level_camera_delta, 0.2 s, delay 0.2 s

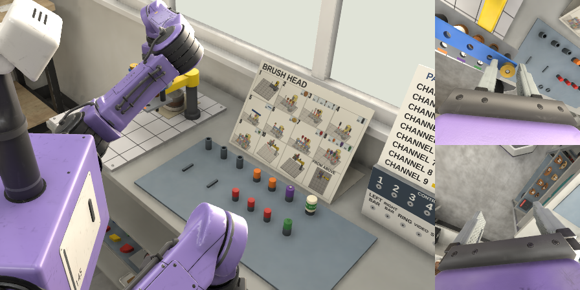R -5 668 402, 0 100 0, 3 0 100, 94. L -170 743 1285, 0 100 0, 90 0 -44, 38. Base. Camera 1001, 0 61 79, 100 0 0

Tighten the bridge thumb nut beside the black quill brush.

R500500500 L500499499500499500462 B500500500
